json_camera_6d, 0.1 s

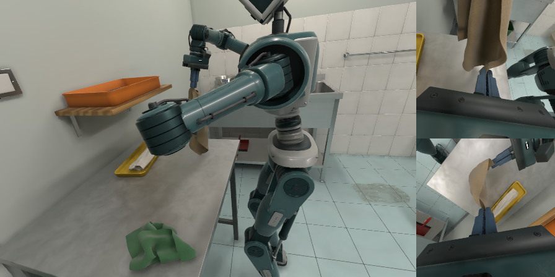R -66 -241 872, -15 92 37, -70 17 -69, 3. L -62 -28 840, 39 22 89, 90 10 -42, 2. Base. Camera 1330, -10 -90 -42
{"right": {"position": [-0.066, -0.241, 0.872], "rotation": [0.696, 0.363, -0.619, -0.703, 0.169, -0.691], "gripper": 0.003}, "left": {"position": [-0.062, -0.028, 0.840], "rotation": [0.180, -0.970, 0.162, 0.902, 0.097, -0.422], "gripper": 0.002}, "base": [0.000, 0.000, 0.000]}

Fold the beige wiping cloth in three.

{"right": {"position": [-0.063, -0.239, 0.874], "rotation": [0.613, 0.392, -0.686, -0.779, 0.156, -0.607], "gripper": 0.000}, "left": {"position": [-0.066, -0.035, 0.824], "rotation": [0.203, -0.948, 0.244, 0.909, 0.090, -0.407], "gripper": 0.000}, "base": [0.000, 0.000, 0.000]}
